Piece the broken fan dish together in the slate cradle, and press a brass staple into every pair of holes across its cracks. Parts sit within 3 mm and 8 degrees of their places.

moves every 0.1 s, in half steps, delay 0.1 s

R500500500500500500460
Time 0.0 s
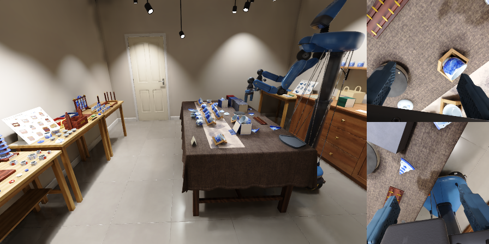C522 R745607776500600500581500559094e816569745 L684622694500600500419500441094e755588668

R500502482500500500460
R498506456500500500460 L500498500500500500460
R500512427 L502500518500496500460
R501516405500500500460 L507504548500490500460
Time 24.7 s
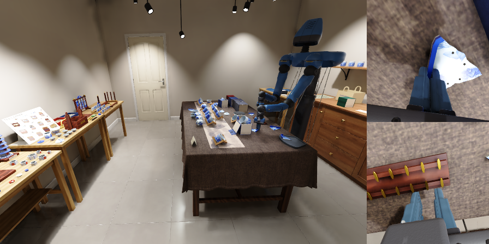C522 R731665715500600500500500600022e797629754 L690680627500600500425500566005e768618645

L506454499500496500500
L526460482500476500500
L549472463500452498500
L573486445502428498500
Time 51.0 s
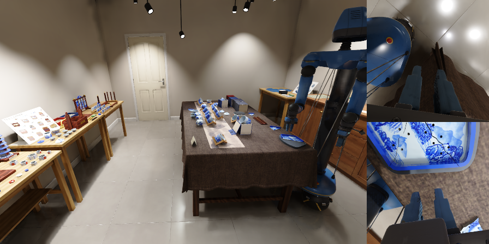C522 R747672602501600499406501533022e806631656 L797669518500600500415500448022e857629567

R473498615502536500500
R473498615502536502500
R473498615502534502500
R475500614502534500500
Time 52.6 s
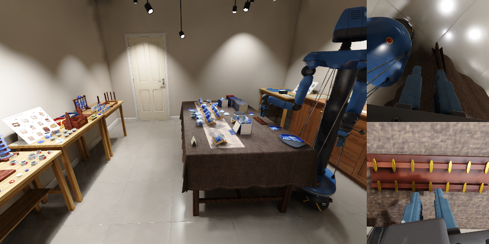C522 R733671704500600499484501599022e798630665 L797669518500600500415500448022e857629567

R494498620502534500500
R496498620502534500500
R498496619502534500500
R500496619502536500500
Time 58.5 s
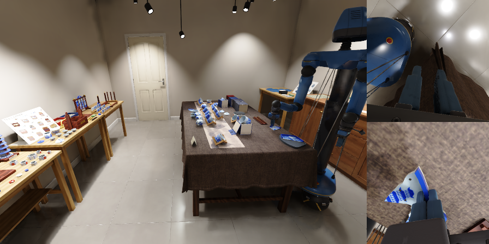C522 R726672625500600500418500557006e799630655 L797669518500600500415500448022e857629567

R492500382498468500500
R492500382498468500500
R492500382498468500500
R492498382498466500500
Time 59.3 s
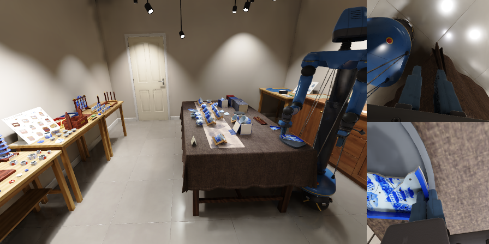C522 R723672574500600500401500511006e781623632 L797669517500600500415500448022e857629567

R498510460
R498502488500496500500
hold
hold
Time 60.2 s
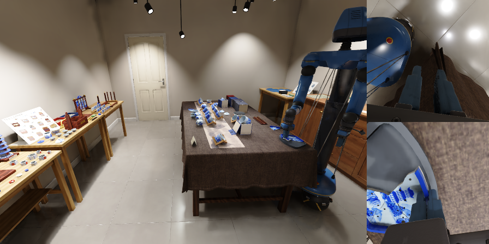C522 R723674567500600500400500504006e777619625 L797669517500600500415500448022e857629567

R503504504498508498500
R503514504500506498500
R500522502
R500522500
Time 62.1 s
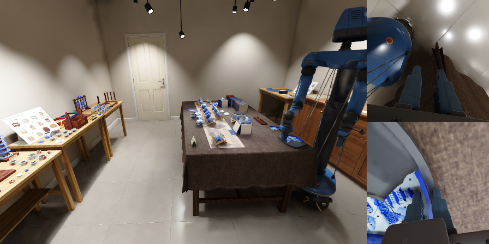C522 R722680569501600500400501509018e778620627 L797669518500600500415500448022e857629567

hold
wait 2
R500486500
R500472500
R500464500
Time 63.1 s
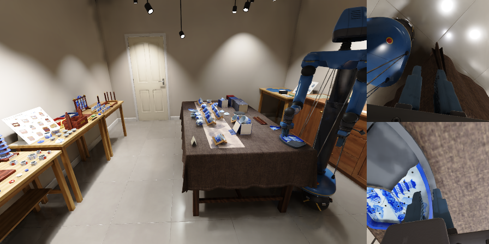C522 R723672571500600499402500521018e779621628 L797669517500600500415500448022e857629567

R517500536500586500500
R517500538500592500500
R517500538500592500500
R517498538502592498500
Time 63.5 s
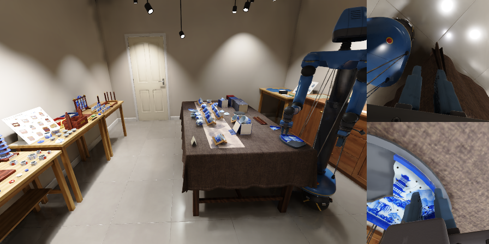C522 R726672578500600499434500576022e784624635 L797669518500600500415500448022e857629567

R517498538502592498500
R515500536500592500500
R515500538500594500500
R517498538500594500500
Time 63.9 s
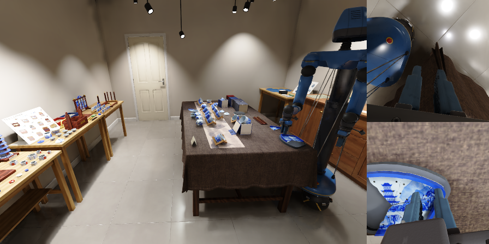C522 R730672585500600500490500600022e788626639 L797669517500600500415500448022e857629567

R517498536500592500500
R515500536500592500500
R515500538502592500500
R517500538502592498500
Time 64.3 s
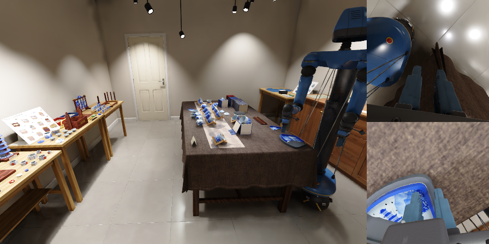C522 R734672595500600500565501576022e794629646 L797669518500600500415500448022e857629567

R517498536500594500500
R517498538500594500500
R517500538500590500500
R514500530500576500500
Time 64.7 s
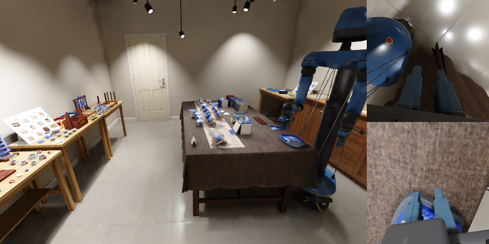C522 R737671602500600500597500524022e799630650 L797669518500600500415500448022e857629567

R509498523500558500500
R506500513502532500500
hold
R500500500500502500500
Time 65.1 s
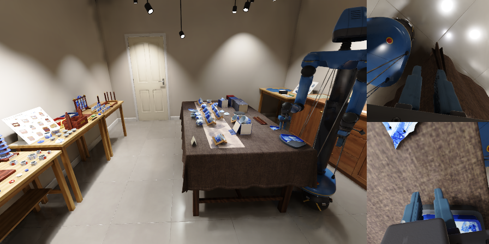C522 R740671607500600500598500480022e802630654 L797669518500600500415500448022e857629567

hold
hold
B500501500
B501504499
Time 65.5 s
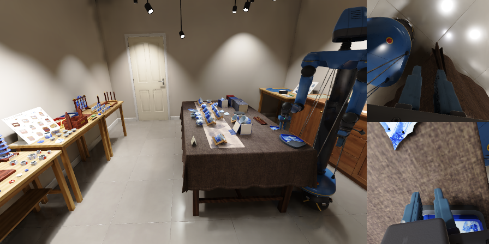C522 R739671607500600500598500479022e802630653 L797669517500600500415500448022e857629567

B502509496
B503516492
B504522489
B506529487
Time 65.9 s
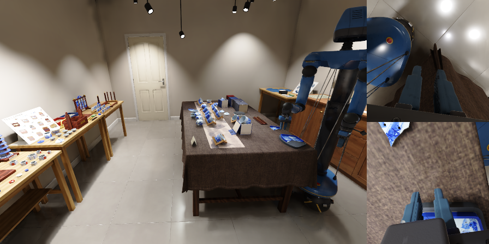C522 R740671604500600500597500477022e804630648 L796669513500600500414500450022e857629561

B507534484
B508540481
B510544479
B511549477
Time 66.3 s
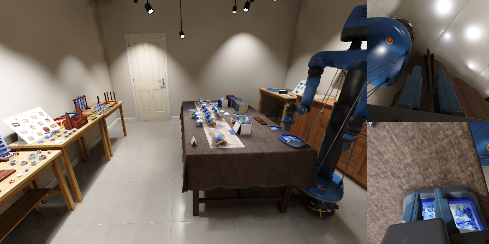C522 R742671592500600500596500472022e808630633 L793669498500600500411500455022e856629543

B512553475
B512557473
B513560472
B514562471
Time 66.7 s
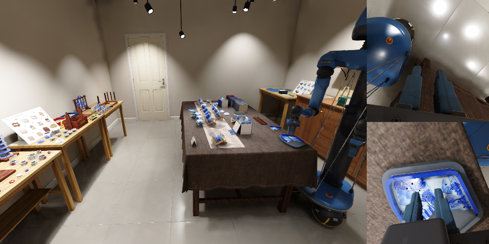C522 R743671575500600500593500464022e813630610 L786669477500600500407500462022e853629516

B514564470
B514565469
B515566468
B515566468
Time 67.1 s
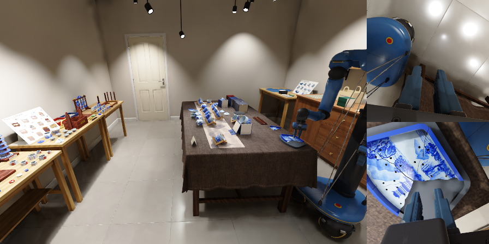C522 R743671555500600500589500455022e815630584 L776669454500600500404500471022e846629487

B515565469
B514564470
R500500500 B514562471
B513559472
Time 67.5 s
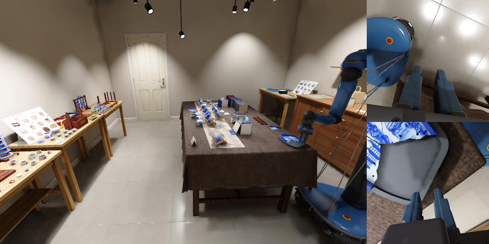C522 R740671536500600500585500447022e815630558 L764669431500600500402500480022e837629458

B512556473
B511553475
B510549477
B509544479
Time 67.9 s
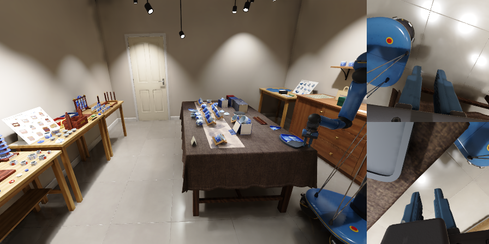C522 R738671521500600500581500441022e814630541 L754669416500600500401500487022e830629440

B508538482
B507534484
B506528487
B505522490
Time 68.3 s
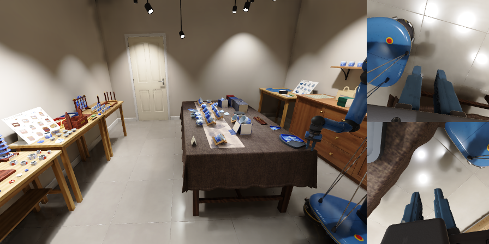C522 R735671510500600500577500437022e812630522 L744669403500600500400500493022e821629420

B503515493
B501509495
B501503498
B503502499
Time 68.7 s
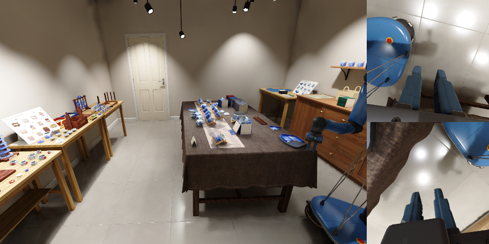C522 R734671507500600500576500435022e811630518 L742669400500600500400500495022e818629416

B507505498
B511510496
B516514495
B520518493
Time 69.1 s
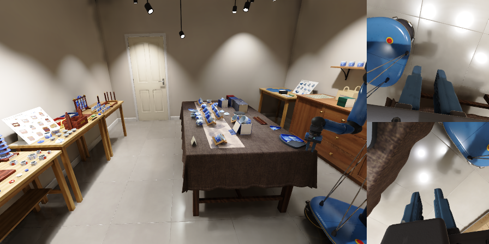C522 R730671506500600500576500435022e807630515 L737669399500600500400500496022e813629413

B523520492
B526523491
B530525489
B533527488
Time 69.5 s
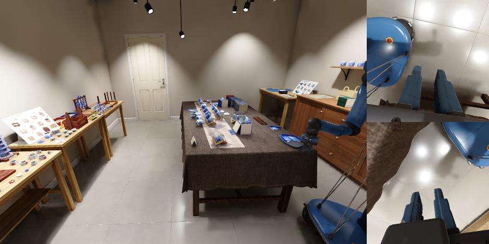C522 R719671501500600500574500433022e798630510 L724669394500600500400500498022e803629408

B535529488
B537532487
B539534486
B541534485
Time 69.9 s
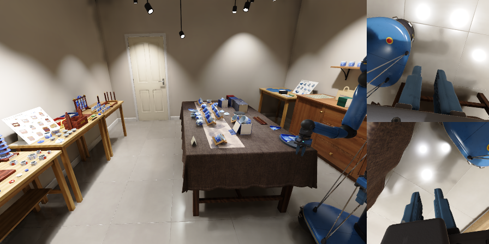C522 R701671494500600500571500430022e778630498 L700669387500600500400500503022e778629396

B542535485
B542535485
B542536485
B542536485
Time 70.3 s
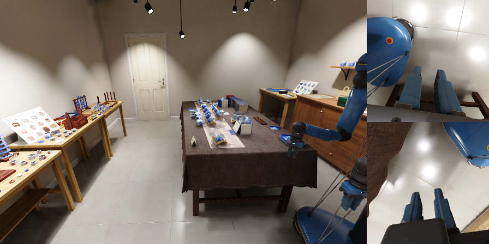C522 R681671487500600500568500426022e759630488 L676669381500600500400500507022e753629386

B541535486
B540533486
B539532486
B537531487
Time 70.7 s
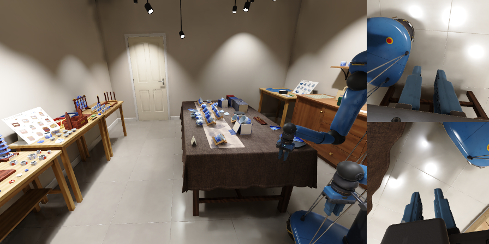C522 R664671482500600500565500424022e745630481 L655669376500600500401500511022e735629380

B534529488
B531527489
B528524490
B525521491
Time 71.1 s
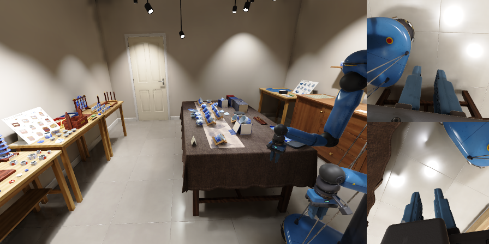C522 R646671478500600500562500421022e725630473 L633669372500600500401500515022e711629372

B521518492
B518515494
B514512495
B510509496
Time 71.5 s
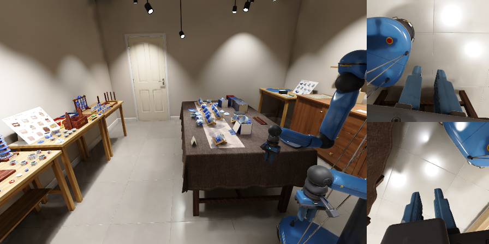C522 R638671476500600500560500420022e717630470 L623669371500600500401500517022e702629369

B505505498
hold
B502500500
B505502500
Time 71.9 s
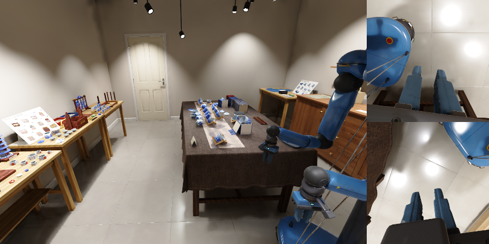C522 R636671476500600500560500420022e714630469 L620669370500600500402500517022e698629368

B510504501
B513505502
B517506502
B519507501
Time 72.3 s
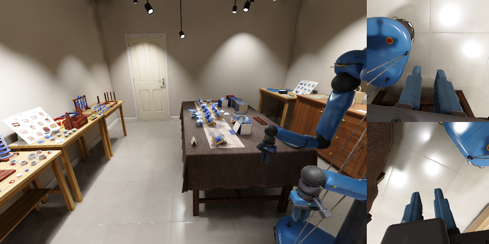C522 R631671476500600500560500420022e710630469 L616669370500600500401500517022e694629368

B522508501
B524509502
B527510503
B530511503
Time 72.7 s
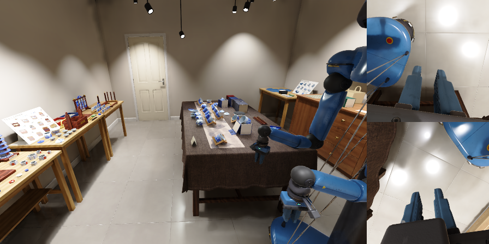C522 R619671476500600500560500420022e696630470 L604669370500600500401500516022e681629368

B533512503
B535513503
B536514503
B537514503
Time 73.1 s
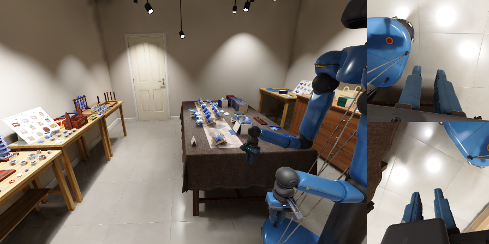C522 R604671475500600500561500421022e684630470 L590669369500600500401500516022e669629369

B539514504
B540515504
B542516504
B542516503
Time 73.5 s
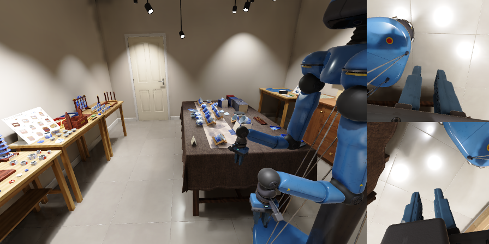C522 R582671474500600500562500422022e660630470 L569669368500600500401500514022e647629369

B543516504
B543516504
B543516504
B542515503
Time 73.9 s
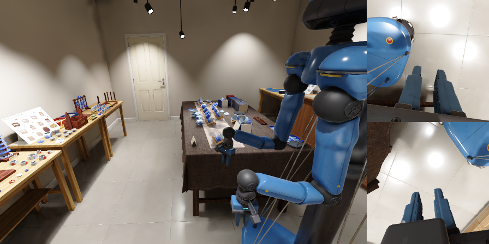C522 R563671473500600500563500422022e644630470 L551669367500600500401500513022e632629368

B541515504
B541515504
B540515504
B538514503
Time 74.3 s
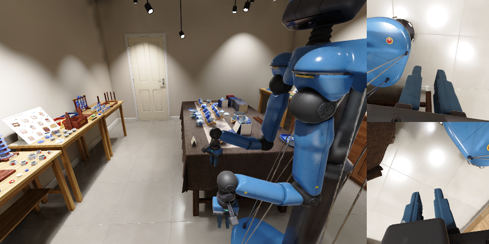C522 R540671472500600500564500423022e618630470 L530669366500600500401500512022e608629368

B536514503
B535513503
B533512503
B530511503
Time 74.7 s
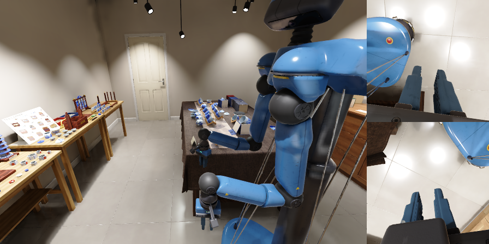C522 R523671471500600500565500424022e601630469 L514669365500600500401500511022e592629367

B528510502
B525509502
B522509502
B519508502
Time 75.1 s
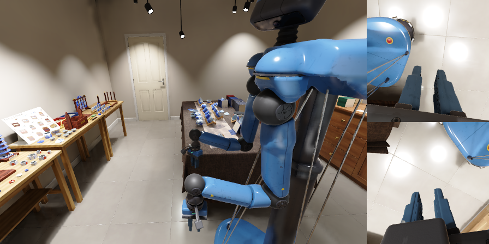C522 R511672470500600500565500424022e589630469 L502669364500600500401500510022e580629367

B517506502
B514505501
B510504501
B506502500
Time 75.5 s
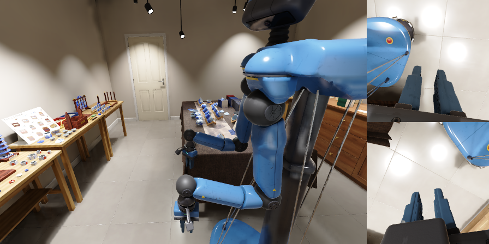C522 R504672469500600500565500424022e582630468 L495669363500600500401500510022e573629366

B503501500
B502500500
B503500500
B506501500
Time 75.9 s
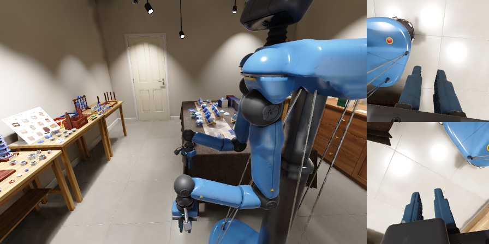C522 R503671469500600500565500424022e581630468 L495669363500600500400500510022e572629366

B510502499
B514502499
B517502498
B520502498
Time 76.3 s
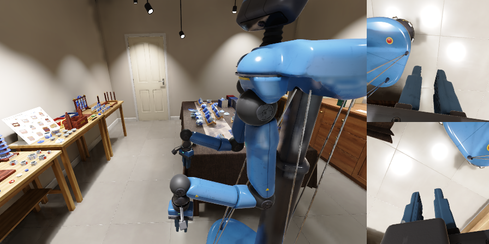C522 R498671470500600500565500424022e577630469 L490669364500600500401500510022e568629367

B522503498
B525503498
B528504497
B530504497
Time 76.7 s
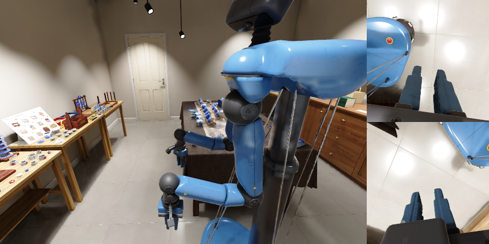C522 R487671474500600500565500424022e565630472 L478669367500600500401500511022e555629370

B532504497
B534504497
B537505497
B538505497
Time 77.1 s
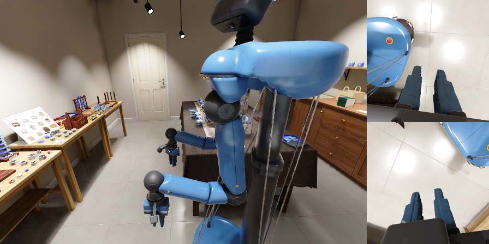C522 R474671477500600500564500423022e554630474 L464669371500600500401500512022e544629372

B539505496
B540505496
B542505496
B543505496
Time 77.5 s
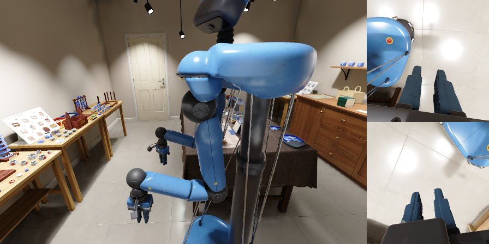C522 R455671482500600500563500422022e533630479 L444669376500600500401500513022e522629377

B543505496
B543505496
B543506496
B542506496
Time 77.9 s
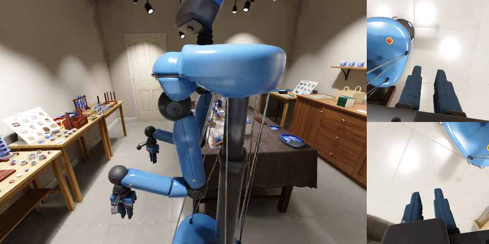C522 R437671488500600500562500422022e515630483 L424669382500600500401500514022e502629382

B542505497
B541505497
B540505496
B539505496
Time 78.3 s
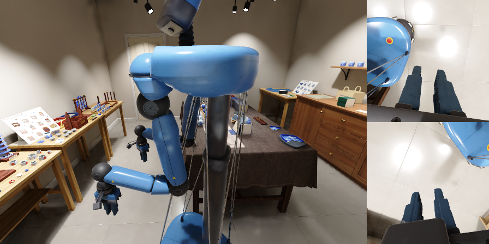C522 R420671493500600500561500421022e498630487 L406669387500600500401500516022e484629386

B538505497
B536505497
B534504497
B532504497
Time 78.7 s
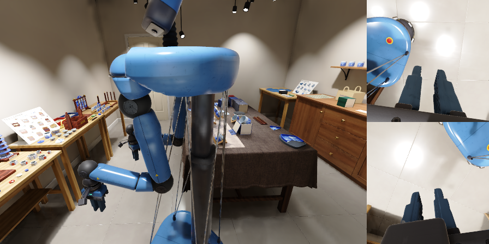C522 R405671498500600500560500420022e483630491 L389669392500600500401500517022e467629390

B529504497
B526503497
B524503498
B522503498
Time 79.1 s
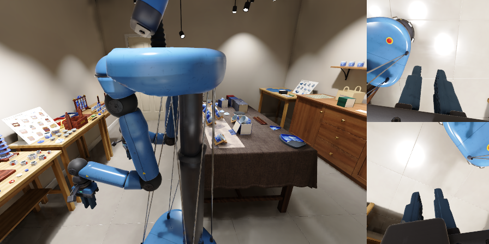C522 R393671501500600500560500420022e471630495 L377669396500600500402500517022e455629394

B519503498
B515502499
B512501499
B509501499
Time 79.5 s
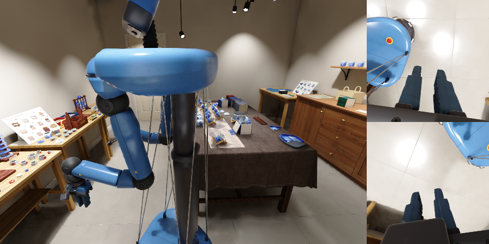C522 R387672504500600500559500420022e465630496 L370669398500600500402500518022e448629396

B506501499
hold
B502499499
B504498497
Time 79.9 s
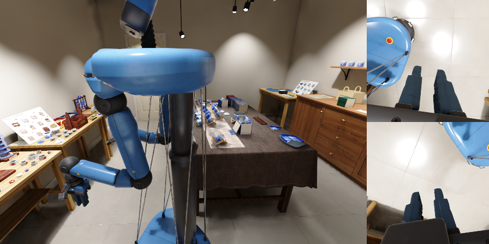C522 R385671504500600500559500419022e463630497 L369669399500600500402500518022e446629396

B508496494
B512494491
B516492488
B519491486
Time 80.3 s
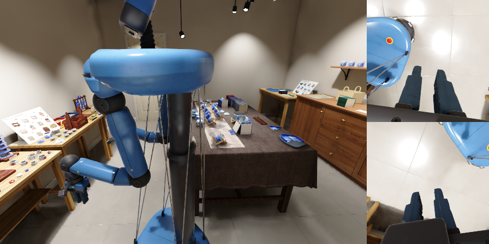C522 R384671510500600500557500418022e461630501 L364669405500600500402500521022e442629401

B522489483
B525488481
B527486479
B530485477
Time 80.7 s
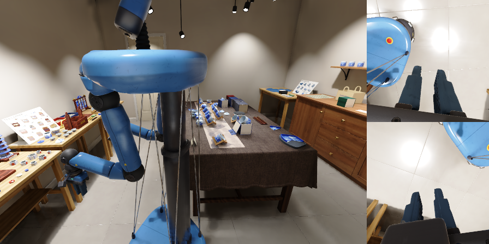C522 R380671524500600500552500415022e457630511 L355669421500600500403500526022e432629412

B532483474
B534482472
B536481471
B539481470
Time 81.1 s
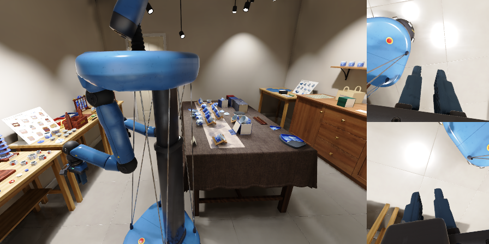C522 R377671545500600500545500411022e452630524 L343669444500600500406500534022e419629428

B540480469
B540479468
B541478468
B542478467
